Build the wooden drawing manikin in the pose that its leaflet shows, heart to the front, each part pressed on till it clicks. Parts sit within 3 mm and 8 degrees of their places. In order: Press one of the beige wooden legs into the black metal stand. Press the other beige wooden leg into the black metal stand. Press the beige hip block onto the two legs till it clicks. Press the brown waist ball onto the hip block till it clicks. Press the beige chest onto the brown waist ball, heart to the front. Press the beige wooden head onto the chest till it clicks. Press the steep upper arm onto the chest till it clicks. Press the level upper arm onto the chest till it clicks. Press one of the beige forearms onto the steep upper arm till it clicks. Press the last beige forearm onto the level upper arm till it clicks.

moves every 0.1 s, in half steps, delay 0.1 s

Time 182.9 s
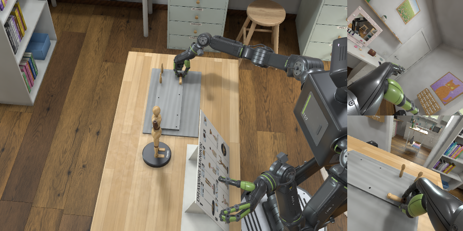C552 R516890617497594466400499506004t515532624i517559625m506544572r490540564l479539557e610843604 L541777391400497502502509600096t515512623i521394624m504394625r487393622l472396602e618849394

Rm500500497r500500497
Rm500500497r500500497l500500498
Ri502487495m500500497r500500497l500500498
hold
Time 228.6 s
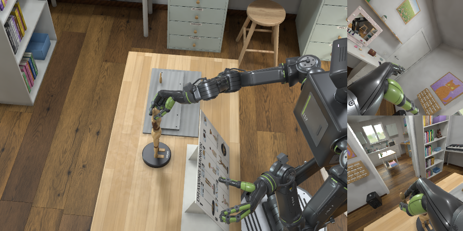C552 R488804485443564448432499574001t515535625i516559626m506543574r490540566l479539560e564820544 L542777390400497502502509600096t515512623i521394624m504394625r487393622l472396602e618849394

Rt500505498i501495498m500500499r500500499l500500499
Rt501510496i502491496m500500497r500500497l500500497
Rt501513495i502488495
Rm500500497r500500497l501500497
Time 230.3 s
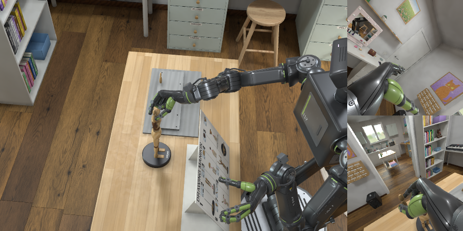C552 R488804485443564448432499574014t515527624i515567625m506544569r491540561l478540555e564820544 L542777390400497502502509600096t515512623i521394624m504394625r487393622l472396602e618849394

Rt500498500m500500502r500500502
Rm500500502r500500502l500500502
Rm500500502
Rm500500502r499500502
R503498501m500500502r499501502l501499501
Rm500500502
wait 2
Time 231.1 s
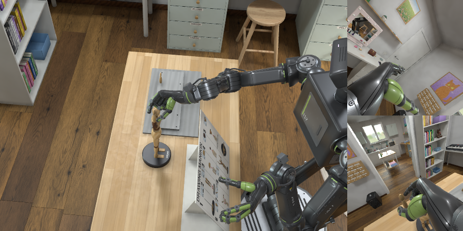C552 R488804485443564448432499574020t515522624i515571625m507544574r490540566l479539559e564820544 L542777390400497502502509600096t515512623i521394624m504394625r487393622l472396602e618849394

R503494501
R503482501
R503468501
R504458499e493468492
R503454497
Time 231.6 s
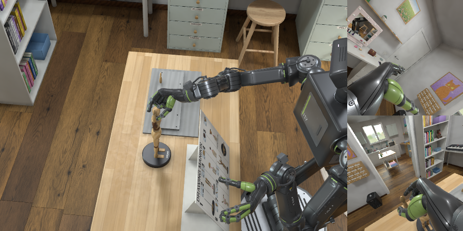C552 R487801485443564448432499574020t515522624i515571625m507544574r490540566l479539559e564817543 L542777390400497502502509600096t515512623i521394624m504394625r487393622l472396602e618849394

R504458499
R504466501
R510478497
R517492493
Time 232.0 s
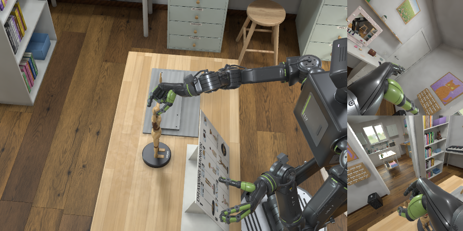C552 R488792484443564448432499574020t515522624i515571625m507544574r490540566l479539559e563811541 L542777390400497502502509600096t515512623i521394624m504394625r487393622l472396602e618849394

R523500487
R526502483
R519500488
hold
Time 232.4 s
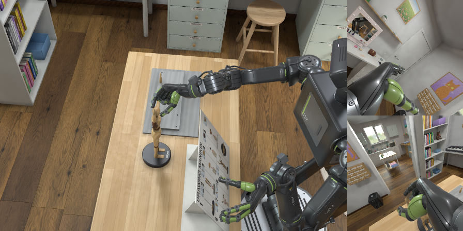C552 R492792481443564448432499574020t515522624i515571625m507544574r490540566l479539559e563811540 L542777390400497502502509600096t515512623i521394624m504394625r487393622l472396602e618849394

hold
hold
R501500504
R501502504
R501502504
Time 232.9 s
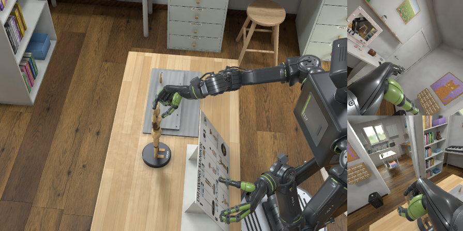C552 R493792481443564448432499574020t515522624i515571625m507544574r490540566l479539559e563812539 L542777390400497502502509600096t515512623i521394624m504394625r487393622l472396602e618849394

R501502504
R501504504
R503504501
R503502501
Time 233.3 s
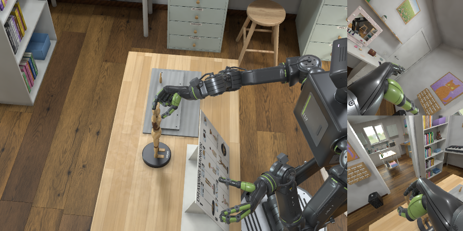C552 R492793481443564448432499574020t515522624i515571625m507544574r490540566l479539559e563813540 L542777390400497502502509600096t515512623i521394624m504394625r487393622l472396602e618849394

R503502501
R503504503i500500501
R501504504
R501504504
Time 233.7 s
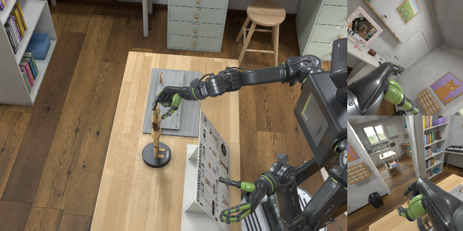C552 R493794481443564448432499574020t515522624i515571625m507544574r490540566l479539559e563813540 L542777390400497502502509600096t515512623i521394624m504394625r487393622l472396602e618849394

R501498504500500500500i499501500
hold
hold
R503500501
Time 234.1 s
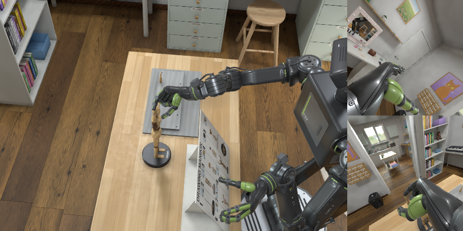C552 R492794481442563448432498574020t515522624i515571625m507544574r490540566l479539559e563813540 L542777390400497502502509600096t515512623i521394624m504394625r487393622l472396602e618849394

Ri499501500
hold
hold
R501502502499500498500
R501506502
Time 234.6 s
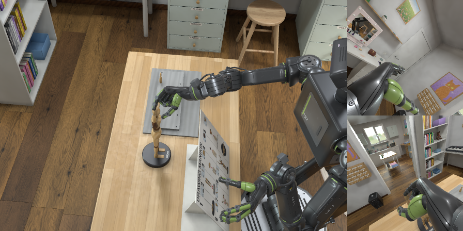C552 R493794481442563448432498574020t515522624i515571625m507544574r490540566l479539559e563813540 L542777390400497502502509600096t515512623i521394624m504394625r487393622l472396602e618849394

R501508502
R501510502
hold
hold
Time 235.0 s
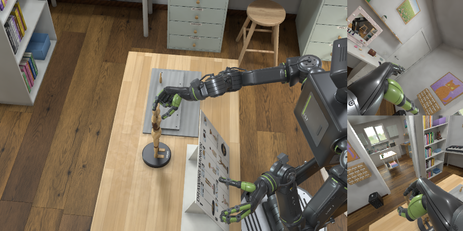C552 R493794481442563448432498573020t515522624i515571625m507544574r490540566l479539559e563814540 L542777390400497502502509600096t515512623i521394624m504394625r487393622l472396602e618849394

hold
R499512503i498502500
R499514503
R498516501
R498518501
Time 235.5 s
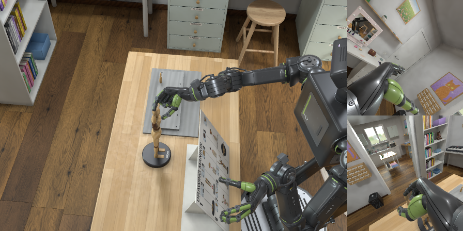C552 R493794481442563448432498573020t515522624i516570625m507544574r490540566l479539559e563814540 L542777390400497502502509600096t515512623i521394624m504394625r487393622l472396602e618849394

R496518501i498503501
R496520501
R496522501i497504501
R496524501i497505501
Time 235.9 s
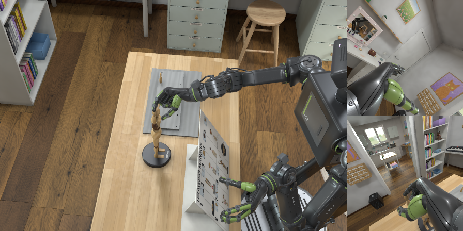C552 R492795480442563448432498573019t515522624i516569625m507544574r490540566l479539559e563815540 L542777390400497502502509600096t515512623i521394624m504394625r487393622l472396602e618849394

R496526501
R494528502i496506500
R494530502
R499500503500500500500
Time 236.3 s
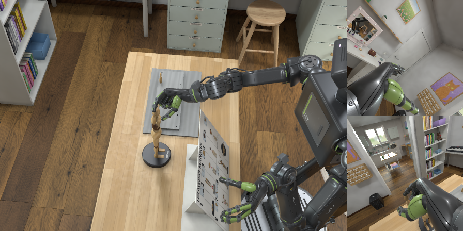C552 R492795480441562448432497573019t515522624i516569625m507544574r490540566l479539559e563815540 L542777390400497502502509600096t515512623i521394624m504394625r487393622l472396602e618849394

R502500506499500496500i495507501
hold
hold
R501508504
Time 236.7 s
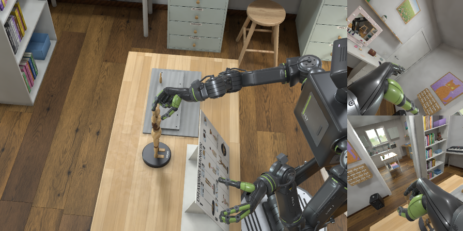C552 R492794480441562448432497573021t515522624i514572625m507544574r490540566l479539559e563815540 L541777390400497502502509600096t515512623i521394624m504394625r487393622l472396602e618849394

hold
hold
R500506506500502494500
R501500510
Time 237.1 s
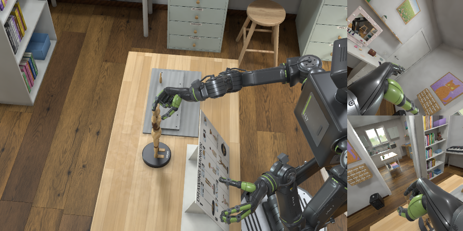C552 R492794480441562448432497573021t515522624i514572625m507544574r490540566l479539559e563815540 L542777390400497502502509600096t515512623i521394624m504394625r487393622l472396602e618849394

R501494510i498503500
R501488510
R502486508i499501500
Ri500498500
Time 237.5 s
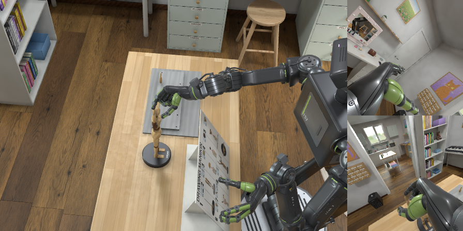C552 R492793481443564449432499574022t515522624i514575626m507544574r490540566l479539559e563813540 L541777390400497502502509600096t515512623i521394624m504394625r487393622l472396602e618849394

R505494503i501497500
hold
Rt500499500
R502506518e499500525
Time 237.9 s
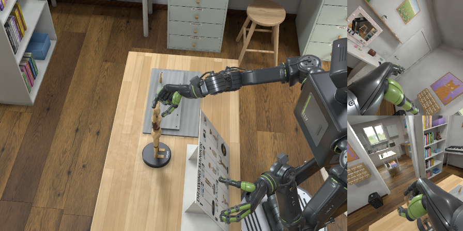C552 R492792482443564449432499574021t515522624i515573626m507544574r490540566l479539559e563812539 L542777390400497502502509600096t515512623i521394624m504394625r487393622l472396602e618849394

R502520541
R506532567500498500500
R508544586
R508548594
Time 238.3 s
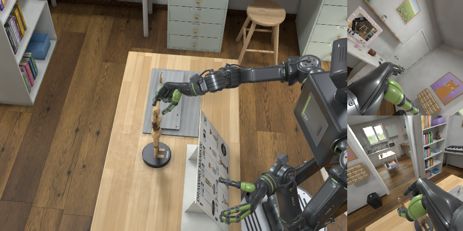C552 R493796489443564448432499574022t515521624i515573626m507544574r490540566l479539559e563816548 L542777390400497502502509600096t515512623i521394624m504394625r487393622l472396602e618849394

R506550594e529546585
R506550592500498500500e536540587
R508550594
R508550594500498500500
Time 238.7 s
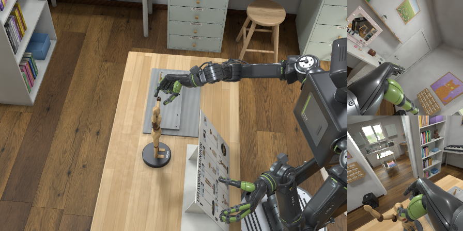C552 R494808510443564448432499573022t515521624i515573626m507544574r490540566l479539559e570827567 L542777390400497502502509600096t515512623i521394624m504394625r487393622l472396602e618849394

R508550594
R506550594500498500500
R506550592e560514578
R508550592500498500500
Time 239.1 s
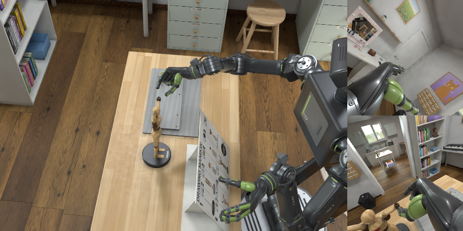C552 R495819530444564447431499572022t515521624i515573626m507544574r490540566l479539559e581834584 L542777390400497502502509600096t515512623i521394624m504394625r487393622l472396602e618849394

R508548594
R508548594
R508550592500498500500
R508550592
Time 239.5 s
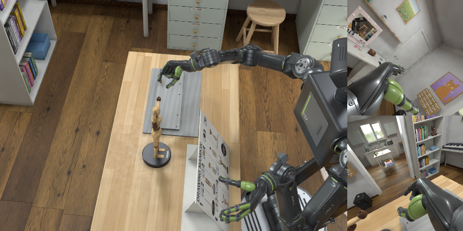C552 R496831551445564446430499571022t515521624i515573626m507544574r490540566l479539559e596835600 L542777390400497502502509600096t515512623i521394624m504394625r487393622l472396602e618849394

R506550592
R506550592498498501500e553472542
R508550592
R508548594
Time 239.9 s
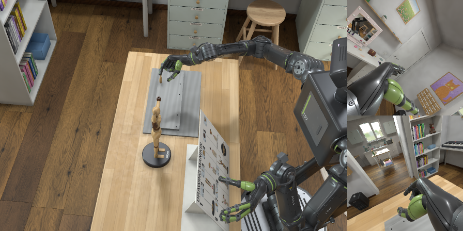C552 R496842571446563445429500570022t515521624i515573626m507544574r490540566l479539559e609830611 L541777390400497502502509600096t515512623i521394624m504394625r487393622l472396602e618849394

R507548590
R507548590500498500500
R509550589
R508550592
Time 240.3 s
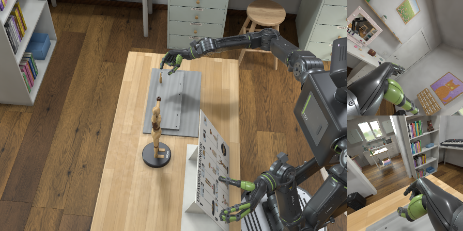C552 R497854592446563444428500569022t515521624i515573626m507544574r490540566l479539559e617824616 L541777391400497502502510600096t515512623i521394624m504394625r487393622l472396602e618849394

R508550592
R504554574
R499566551502500499500
R494566521
